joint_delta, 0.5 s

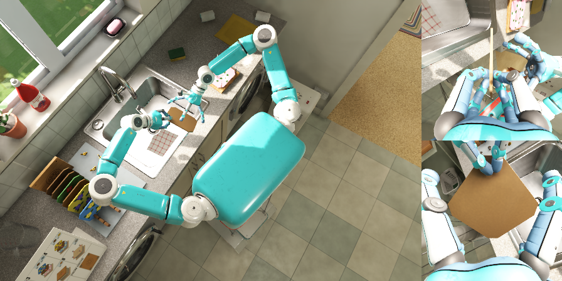R joints 101 56 -101 113 136 -25 111, 411 -30 225, -1 73 -69, 42 -62 -66, 126, tips 0 -93 109, 92 0 111, 0 91 111, -93 0 110. L joints 95 56 -89 102 -44 45 -1, 437 47 254, -9 -69 -72, 70 -56 44, 5, tips 0 8 122, 10 0 122, 0 -10 122, -8 0 123. Torso joints 560. Base. Camera -115 295 1438, 26 -24 -93, -72 -69 -3

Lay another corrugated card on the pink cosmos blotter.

R501430464471501557507500t500501500i502500498m500501499r500500499 L499500500500500500499495t500486491i479500486m500522485r522500484 B500500500
